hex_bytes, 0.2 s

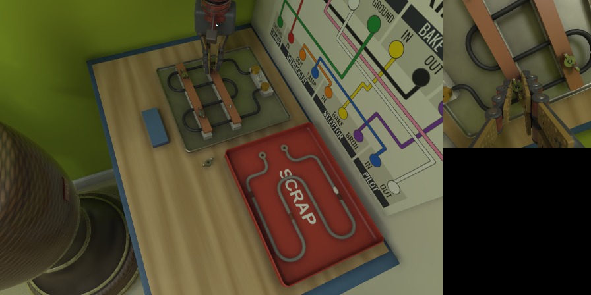R 14 579 544, 0 100 0, -100 0 4, 13. Camera 651, 6 89 44, 100 -7 0

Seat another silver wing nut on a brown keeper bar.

7FE7FE80180980FBFDEF3
